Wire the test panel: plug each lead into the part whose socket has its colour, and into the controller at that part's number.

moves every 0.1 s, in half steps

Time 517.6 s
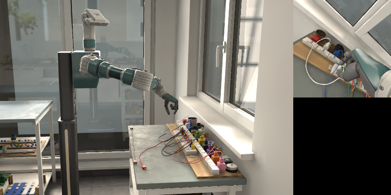C512 R544624714505600501600495508011t515528624i515565625m507543575r490540566l479539560e496559633

hold
R498498500
hold
hold
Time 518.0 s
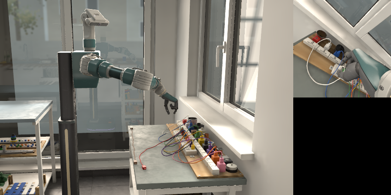C512 R543624715505600501600495508011t515528624i515565625m507543575r490540566l479539560e496559634

R489500479498500500500
R479502453496498498500
R470504428492498498500
R463504414490498499500
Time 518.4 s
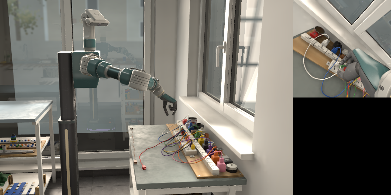C512 R540624705505600498599495509011t515528624i515565625m507543575r490540566l479539560e491559626

R461506406490498499500e446484427
R461506404488496499500e440480427
R461506404488496499500e434486434
R461508406486496499500e430488436
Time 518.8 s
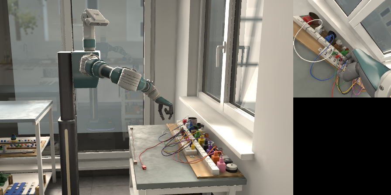C512 R532625684507599490599494512011t515528624i515565625m507543575r490540566l479539560e479555611

R461508404486496499500e422486436
R461506404486496499500e419484442
R459508404486496499500
R461510404486496499500
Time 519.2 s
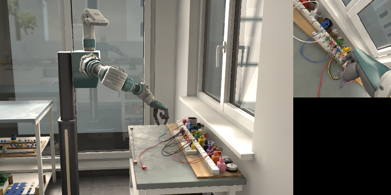C512 R524627662509598480599495516011t515528624i515565625m507543575r490540566l479539560e462552598

R461510404486498499500
R461510404486498499500
R461512404486496497500
R461514404486496497500
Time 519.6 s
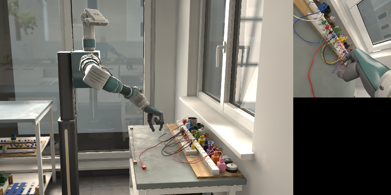C512 R516629640511595470598495519011t515528624i515565625m507543575r490540566l479539560e442549590

R461516404486496499500
R463518404486496499500
R463520404488498499500e423482492
R461522406488498499500e430484496
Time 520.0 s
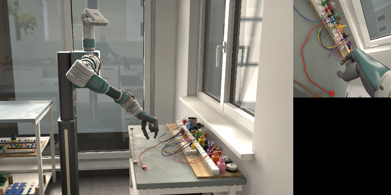C512 R508633619512591461597496522011t515528624i515565625m507543575r490540566l479539560e425545588

R463526406490498499500e438486499
R463534410490498499500
R467544418494498498500
R472552429
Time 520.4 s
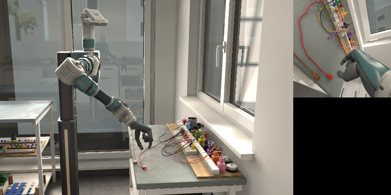C512 R500640599514588455597497524011t515528624i515565625m507543575r490540566l479539560e415543588

R481552453498500500500
R491546476
R498526494
hold
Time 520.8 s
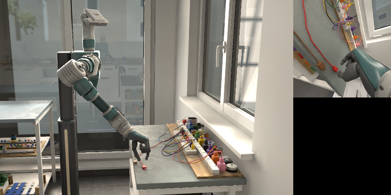C512 R497650591514588454597497525011t515528624i515565625m507543575r490540566l479539560e418545588

R498498502
hold
hold
hold
R500498500
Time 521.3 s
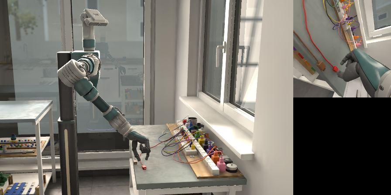C512 R497650591514588454597497524011t515528624i515565625m507543575r490540566l479539560e418545588

hold
R500500500
R500500502
hold
hold
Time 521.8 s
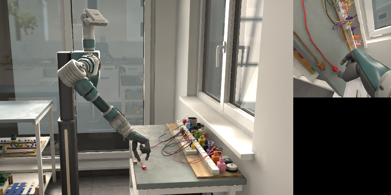C512 R497650591514588454597497524011t515528624i515565625m507543575r490540566l479539560e418545588

R500510498486498495500
R502522494471498492500e552512497
R504526498465496490500e572518502
R500530504465496490500
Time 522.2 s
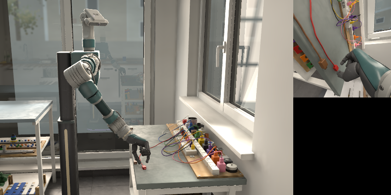C512 R498653590519578441596497527011t515528624i515565625m507543575r490540566l479539560e427547588

R498530504473498491500
R498528504486498495500
R498518504494500498500
R496506502e504508504
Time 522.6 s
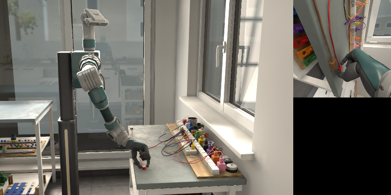C512 R498659590523569431596496529011t513528624i515565625m507543575r490540566l479539560e438551589

hold
R496502500500500502500t503500500
Rt503505499i501495499m500500499r500500499l500500499
Rt503509498i502490498m500500497r500500497l500500497
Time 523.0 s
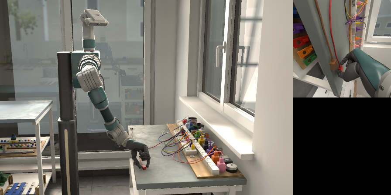C512 R498659590523569431596497528008t513531623i515564625m507543574r490540566l479539559e437552589

Rt503511497i502488497l501500497
Rt502509498m500500497r500500497
Ri502490497m500500497r500500497l501501498
Rt502508498m500500497l501500498
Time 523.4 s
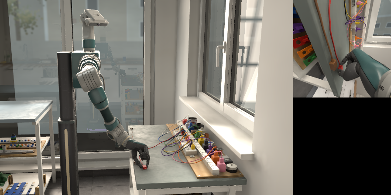C512 R498659590523569431596497528004t514534623i516562625m507544570r490540562l479539556e437552589

Ri502489497m500500497r500500497l500500498
Rt502508498m500500497r500500497l500500498
R496488504t502514495i502484494m500500497l500500498
R496464506t503516494i503482493m500500497r500501498l500501498
R499436514t502515496i502485495m500500497r500501498e450468493
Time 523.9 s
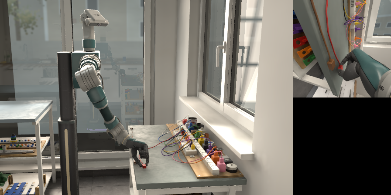C512 R498657590522569431596497528003t514534623i516560624m507544566r490540559l479540553e434550589

R500416532t501508498i501491498l500501499
R501414554502500500500t501506499i501494499m500501498r499501498l500501499
R502424576506500502500i501493498
R509438590512502501500t501507498r500501499l500501499
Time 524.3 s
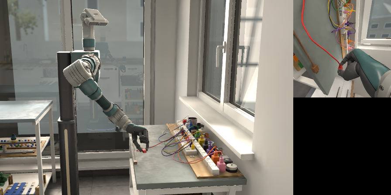C512 R498639601522570433596497528005t514533624i516561625m507545563r490542556l478541551e424544588

R516452599516502503500t501509498i501491498r500502499
R519466593516502503500i501492498
R520478575512502501500
R519486559510502501500
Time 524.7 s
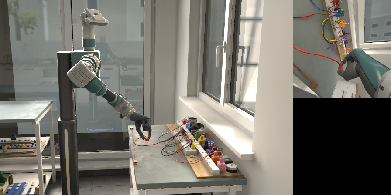C512 R502631620520578440596495526004t514533624i515561625m507545563r490543556l478542551e429546588

R517488553510500501500
R518486567514500503500
R519482589518502503500
R519484593520504503500e561526517
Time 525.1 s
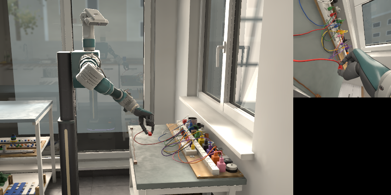C512 R506629635518584449597495524004t514533624i515561625m507545563r490543556l478542551e440549590

R516488575516502503500
R513492559512502503500
R513492553512502501500
R512492565516502501500
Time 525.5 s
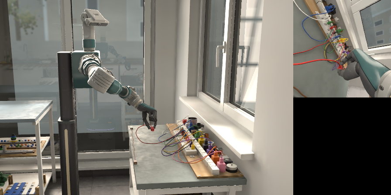C512 R510627649515590458597494522004t514533624i515561625m507545563r490543556l478542551e451554593

R513490585520502503500
R508490602524502505500
R504492604524504505500
R502494602526504505500e562520541
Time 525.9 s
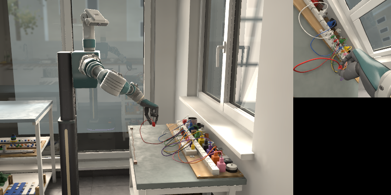C512 R512626670511596474598494518004t514533624i515561625m507545563r490543556l478542551e464559601

R504494602526502505500e560516543
R504494600526502505500
R501496598526504505500
R503498596526504505500
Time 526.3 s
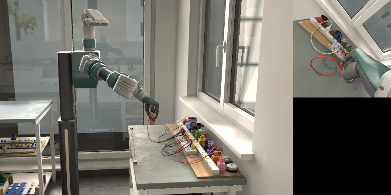C512 R513625690508599490599494515004t514533624i515561625m507545563r490543556l478542551e477564611

R511498596526504505500e543524552
R519500597526502505500e541522554
R529500595524502503500e537522554
R535502592524502503500t501510497i502490497e531524554
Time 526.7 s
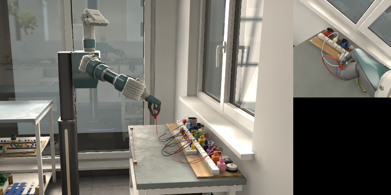C512 R517626711504599509599495512004t514533624i515561625m507545563r490543556l478542551e486569623

R541502590524504505500t501512496i502488496e529522554
R549504587524504505500t501514495i502486495e527520557
R557504585522502503500t502516494i503484494
R565506581520502503500t502518494i503482493
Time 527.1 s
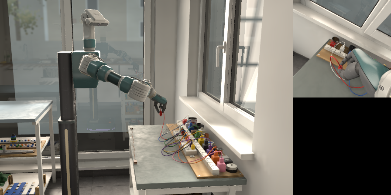C512 R529627733501596528600497508004t513534624i516560625m507545563r490543556l478542551e492574636

R570508576520502503500t503520493i503480492
R576508572518504501500
R582510568516504501500e520508563
R586514561512502499500e522500569
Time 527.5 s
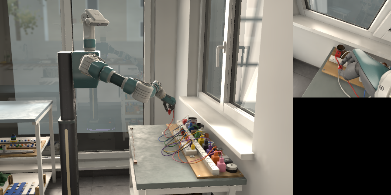C512 R545629749499591541600499505003t513534624i516560625m507545563r490543556l478542551e497577649

R591516555
R591520547
R590526539
R576530526
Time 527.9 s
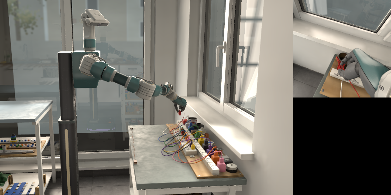C512 R564634759499590543600499505003t513534624i516560625m507545563r490543556l478542551e500577666

R551534513
R528528502
R510514499
Rt503517494i503484494
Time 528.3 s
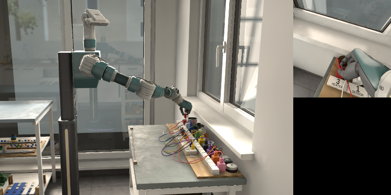C512 R572640761500590543600498505003t513534624i516560625m507545563r490543556l478542551e500579673

Rt503510497i502490497
Rt502508498i501492498
hold
hold
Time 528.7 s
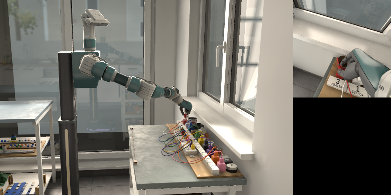C512 R572639761500590543600498505004t514534624i516561625m507545563r490543556l478542551e500579673

R496500502
hold
R496500502
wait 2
R498502496510498501500e502500492
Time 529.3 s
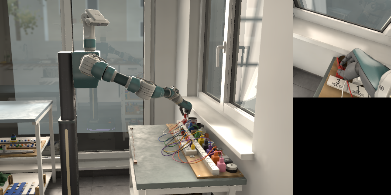C512 R572640761500590543600498505004t514534624i515561626m507545563r490543556l478542551e499579673

R498506492518498503500
R499510490518500503500t502511497i502489497
R498512496514500501500t501509497i501491497
R496508500508500500500t502510497i502489496
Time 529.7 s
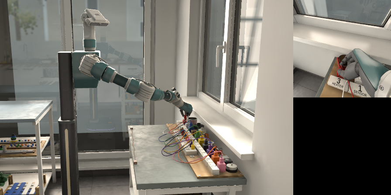C512 R572642760498584554600499505004t514534624i515561625m507545563r490543556l478542551e498581670

R496504500
hold
hold
hold
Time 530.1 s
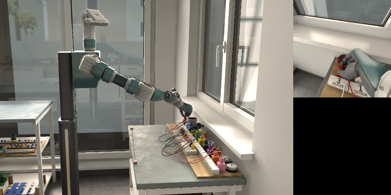C512 R572642759499584555600498505004t514533624i516560625m507545563r490543556l478542551e498582669

hold
R498502500486500499500t502512497i502488497
R498502500472500498500t502513496i502487496
R496502500466500496500t502514495i502486495
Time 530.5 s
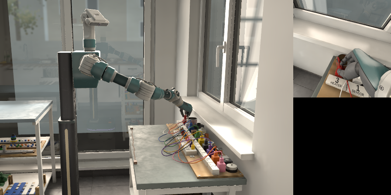C512 R572642759499590544600498506004t516534624i516560625m507545563r490543556l478542551e499580672

R496502500466500498500t501517494i502483493
R498502500466500498500t502520493i503480492
R498502502466500496500t501518494i503482493
R496502502464500496500t501520493i503480493
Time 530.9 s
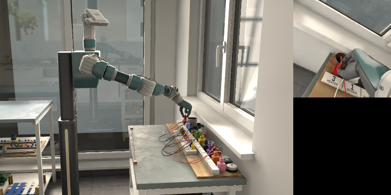C512 R572643758501597523600498506003t516534624i517560625m507545563r490543556l478542551e501576679

R496500502468500498500t502522492i503478491
R496500504480500497500t502525490i503475489
R496502504492500498500t503527489i501473487
hold
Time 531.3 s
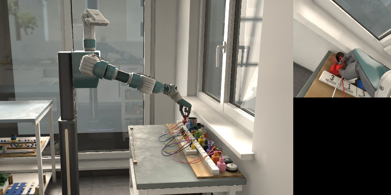C512 R572643758502600508600497507001t510536623i520559625m507545563r490543556l478542551e501574686

hold
Ri502473487
hold
Rt508525490i503475489
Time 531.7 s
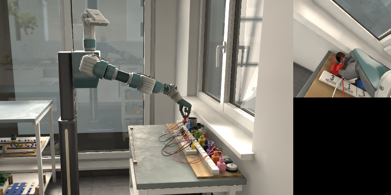C512 R572643758502600508600497507002t510535624i518559625m507545563r490543556l478542551e500573686

R498502500500498500500t507522492i502478491e502494506
R498502502500494500500t506519494i502481493
R496500502500492500500t506516495i503483494
R498500500500492500500t505515496i502485495
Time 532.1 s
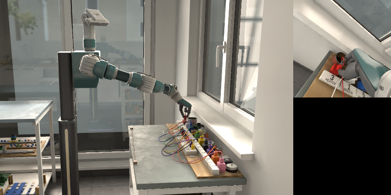C512 R572643759502600508599497511003t512534624i516560625m507545563r490543556l478542551e501572686

R498502498502494500500t505514496i502486496
R498502498506498502500t504513496i502488496
R498502498508504502500t504512496
R498502498510508501500t503512497
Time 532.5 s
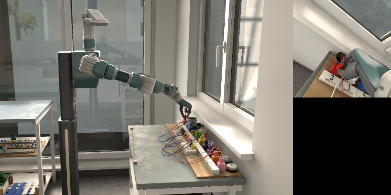C512 R572643758501599512599497511004t513533624i516560625m507545563r490543556l478542551e501573684

R496502500508508502500t503511497i502489497
R496502500504506500500
R496502502502504500500
Rt502511497
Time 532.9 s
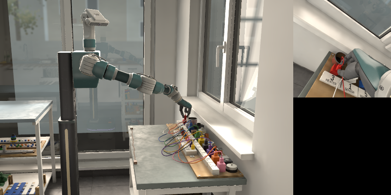C512 R572643758502599515600497506004t514533625i516560626m507545563r490543556l478542551e501574683

hold
Ri501490497
hold
R496502502500502500500t503515495i502486495r500500501
R496502504500508500500t503520493i503481492
R496504504500512500500i503480492
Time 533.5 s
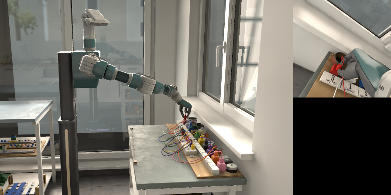C512 R572643758502599514600498504004t513534624i516560626m507545563r490543556l478542551e501574684

R496504504500512500500
R496506502t504520493r500500499
R496506502500494500500
R496508502
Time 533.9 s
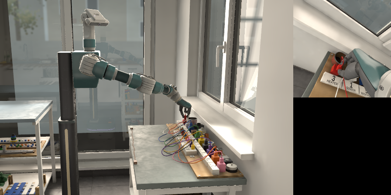C512 R572643758502599514600497501003t513534624i516560625m507545563r490543556l478542551e500574685

R498508502502506500500
R496508504500512500500
R496508504500502500500
R496510502500494500500
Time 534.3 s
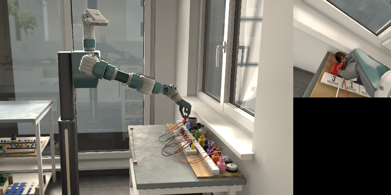C512 R572643759503599514600497498003t513534624i516559625m507545563r490543556l478542551e500574686

hold
hold
hold
Rt504523492i504478491
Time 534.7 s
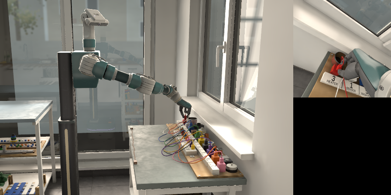C512 R572643758503599514600497500003t513534624i516560625m507545563r490543556l478542551e500574685

Rt505526490i505475489
R494510502500498500500t505527490
R494512502500496500500
R494514502500502500500
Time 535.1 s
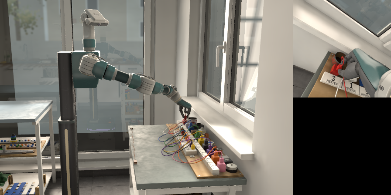C512 R572643758503599514600497501003t513534624i516560625m507545563r490543556l478542551e500575685

R494514502500512500500
R496516504500516500500
R498518504500514500500
R498518502500504500500
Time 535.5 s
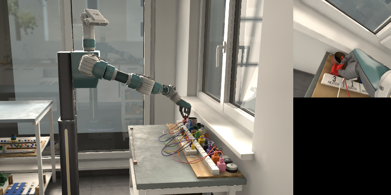C512 R572644759505599514600496492003t511534624i516559625m507545563r490543556l478542551e500575688

R498518502500494502500
R496518500500490502500
R496518500500492500500
R494518502
